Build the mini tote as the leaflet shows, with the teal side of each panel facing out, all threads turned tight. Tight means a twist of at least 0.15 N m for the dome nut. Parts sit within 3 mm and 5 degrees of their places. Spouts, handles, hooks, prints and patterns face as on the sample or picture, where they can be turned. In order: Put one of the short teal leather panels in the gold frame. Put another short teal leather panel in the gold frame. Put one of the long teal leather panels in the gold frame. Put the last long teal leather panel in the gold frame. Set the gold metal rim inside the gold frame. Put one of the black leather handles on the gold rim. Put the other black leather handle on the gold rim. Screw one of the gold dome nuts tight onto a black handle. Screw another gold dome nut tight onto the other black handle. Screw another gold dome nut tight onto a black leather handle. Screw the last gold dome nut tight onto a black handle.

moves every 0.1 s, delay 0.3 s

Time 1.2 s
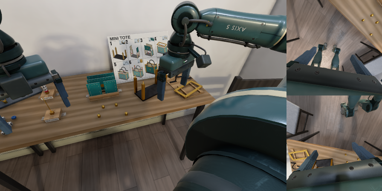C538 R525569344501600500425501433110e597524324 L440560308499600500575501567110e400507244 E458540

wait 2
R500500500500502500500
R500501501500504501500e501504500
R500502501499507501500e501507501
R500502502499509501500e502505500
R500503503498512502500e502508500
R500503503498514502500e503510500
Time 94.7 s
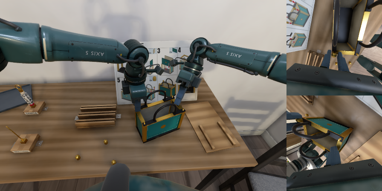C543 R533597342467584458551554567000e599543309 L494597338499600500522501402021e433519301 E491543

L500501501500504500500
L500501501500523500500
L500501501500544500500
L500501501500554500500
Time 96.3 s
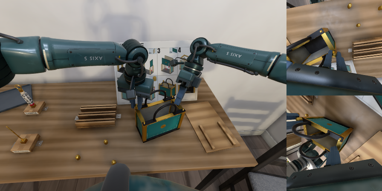C543 R533597343467585458551553567000e599543309 L494597338499600500409499541015e430527302 E491543

L502501500500556500500
L502501499500556501500
L502501499500557501500
L502501499499556500500
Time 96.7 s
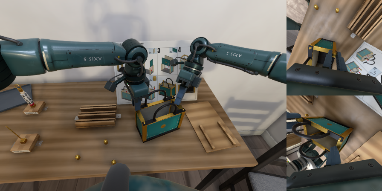C543 R533597342467584458551553567000e599543309 L494596338499600500469499595015e429529302 E491543

L502501499499556500500
L501501499499556500500
L501501499499556500500
L501501499499556501500
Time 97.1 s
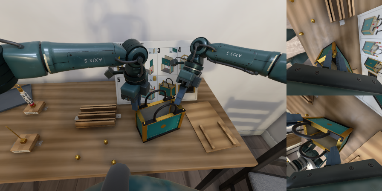C543 R533597342467584458551553567000e599543309 L494596338499600501550500587015e429531302 E491543

L501501499499556501500
L500501499499556501500
L500501500499556501500e501500500
L500501500499556501500
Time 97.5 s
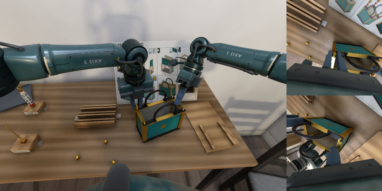C543 R533597342467584458551554567000e599543309 L494596338499600501598501521015e429532302 E491543

L500501500500552501500
L499501500500533501500
hold
hold
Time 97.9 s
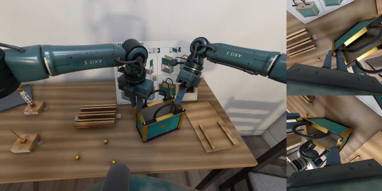C543 R533597342467584458551554567000e599543309 L495597338499600500581501441015e429533302 E491543

hold
L499500500500500501510
L499500500500500501507
hold
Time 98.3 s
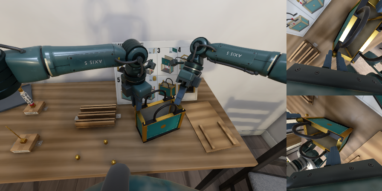C543 R533597342467584458551554567000e599543309 L495597338500600500561501420015e428534302 E491543

hold
L500500501500487500500
L500501501500465500500
L501501501500450500500
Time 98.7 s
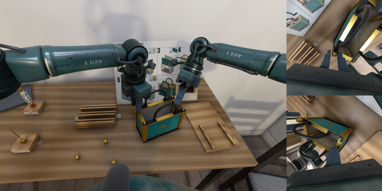C543 R533597342467584458551554567000e599543309 L494596338499600500560501420022e429533302 E491543

L501500500500445500500
L500500500501444500500
L500500500501444500500e501494500
L500500501500444500500
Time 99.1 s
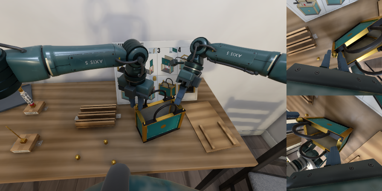C543 R533597342467584458551554567000e599543309 L494597338499600500593501463022e429533302 E491543

L501500501500444500500
L500501500500444500500
L500500500500445499500
L500500500501444499500
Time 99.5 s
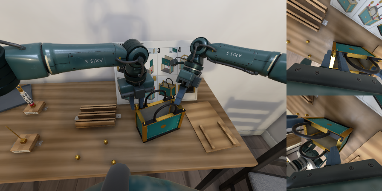C543 R533597342467584458551554567000e599543309 L494597338498600500589501545022e429532302 E491543

L500500500500444500500
L500500500500444500500
L500500501500445500500e503492500
L501501500500444500500
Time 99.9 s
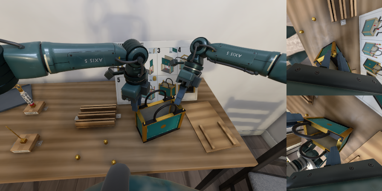C543 R533597342467584458551554567000e599543309 L494597338499600500527500596022e429531302 E491543

L501500501500444500500
L500501500500444500500
L500500500501445500500
L500500500500445500500
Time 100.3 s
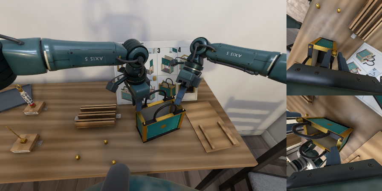C543 R533597342467584458551554567000e599543309 L495597338499600500447499585022e430528302 E491543

L500500501500444500500
L500500501500444500500
L500500500500444500500
L500501500500444500500
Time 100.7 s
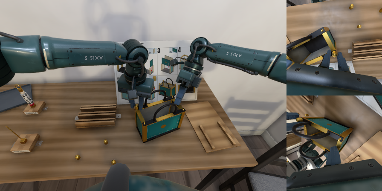C543 R533597343467584458551554567000e599543309 L494597338499600500402499518022e430527302 E491543

L501501500500444500500
L501500500500445500500e504491499
L500500500500445500500
L500500500500444500500
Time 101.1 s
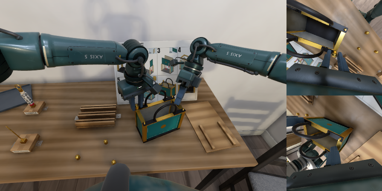C543 R533597342467584458551554567000e599543309 L494597338499600500421499439022e431525302 E491543

L500500500500444500500
L500500501500457500500
L500500501500479500500
hold
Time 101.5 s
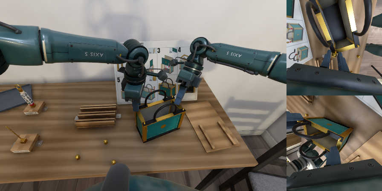C543 R533597342467584458551554567000e599543309 L494597338499600500493500400022e432521301 E491543

hold
L500500500500500500478
hold
hold
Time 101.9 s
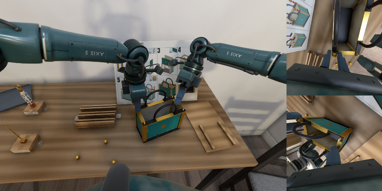C543 R533597342467584458551554567000e599543309 L494597338499600500522501402022e433519301 E491543

hold
L500501500500504500500
L500501500500524500500
L500501501500544500500
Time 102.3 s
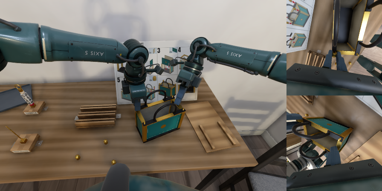C543 R533597342467584458551554567000e599543309 L494596338499600501522501402014e433519301 E491543

L500501501500554500500
L500501501500556500500
L500501501500556501500
L500501501500556501500
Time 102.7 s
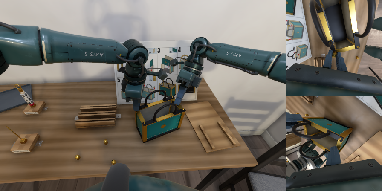C543 R533597343467584458551553567000e599543309 L494597338499600500478500402014e432521301 E491543

L500501501500556500500
L500501501500556500500
L501501501500556501500
L501501501499556501500
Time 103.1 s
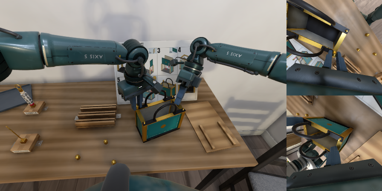C543 R533597343467585458551553567000e599543309 L494597338499600501413500451014e431524302 E491543

L501501501499556500500
L501500501500556500500e499502500
L501500500500557500500
L502501500500556500500
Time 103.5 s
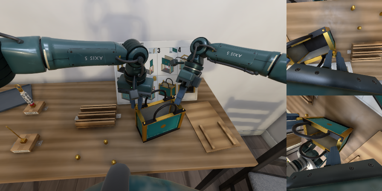C543 R533597343467585458551553567000e599543309 L494597338498600500405499531014e430527302 E491543

L502501500499556500500
L502500500499556500500
L502501500499556500500
L502501499499556499500
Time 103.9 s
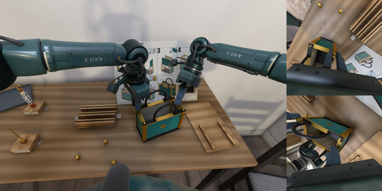C543 R533597343467585458551553567000e599543309 L494597338498600500460499592014e430529302 E491543

L502501499499556500500
L502501499499556500500
L502501499499556500500
L501501499499556500500
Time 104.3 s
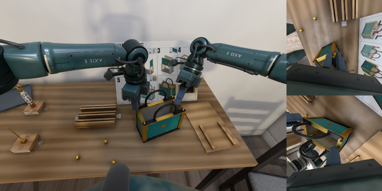C543 R533597343467585458551553567000e599543309 L494597338498600501541500591014e429531302 E491543

L501501499499556501500
L501500499499556501500
L501501499499556501500
L500501500499556501500
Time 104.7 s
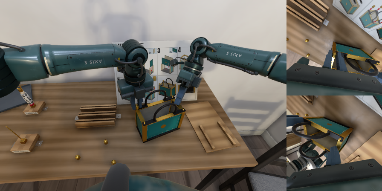C543 R533597342467584458551554567000e599543309 L494597338499600501595500531014e429532302 E491543

L500500500499555501500e501499500
L500500500499552501500
L500500500500533501500
L499500500500512501500
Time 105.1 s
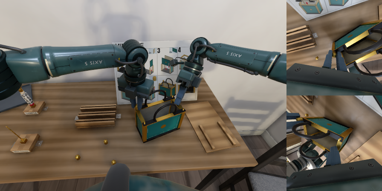C543 R533597342467584458551554567000e599543309 L495597338499600501587501450014e429534302 E491543

hold
hold
L499500500500499500510
L499500500500499500507
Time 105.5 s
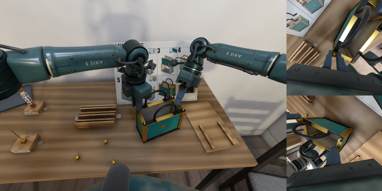C543 R533597342467584458551554567000e599543309 L495597338499600500560501420014e429534302 E491543

hold
hold
L501501501500497501500
L500501501500478500500
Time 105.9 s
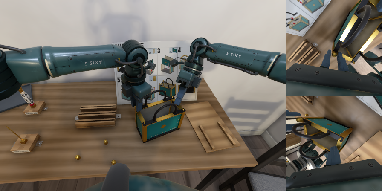C543 R533597343467584458551553567000e599543309 L494597338499600500561501421021e428534302 E491543

L500500500500458500500
L500500500500449500500
L501500500500447500500
L500500500501446500500
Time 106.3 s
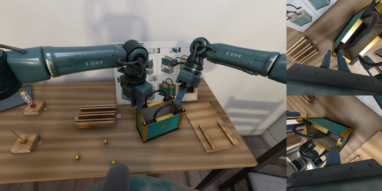C543 R533597342467584458551554567000e599543309 L494597338499600500577501436021e429534302 E491543

L500500501501447500500e501495500
L500500501500447500500
L501500500500447500500
L500501500500447500500
